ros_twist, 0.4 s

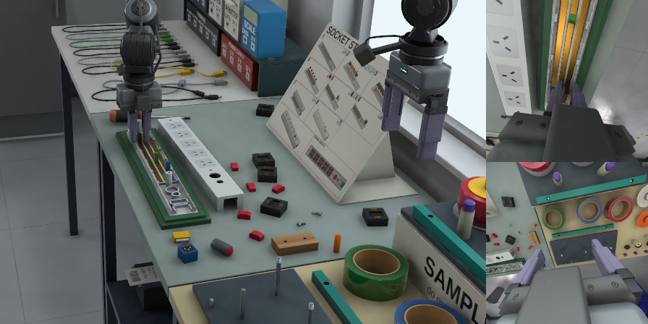R 345 -408 314, 0 0 -100, 0 -100 0, 94. L 88 275 40, 0 0 -100, -100 0 0, 20. Base. Camera -280 -1317 786, 33 83 -44, 94 -34 5

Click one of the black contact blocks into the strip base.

right_twist: {linear: {x: 0.000, y: 0.000, z: 0.000}, angular: {x: 0.00, y: 0.00, z: 0.00}}
right_gripper: {position: 0.094}
left_twist: {linear: {x: 0.000, y: 0.000, z: 0.097}, angular: {x: 0.00, y: 0.00, z: 0.00}}
left_gripper: {position: 0.020}
cmd_vel: {linear: {x: 0.000, y: 0.000}, angular: {z: 0.000}}
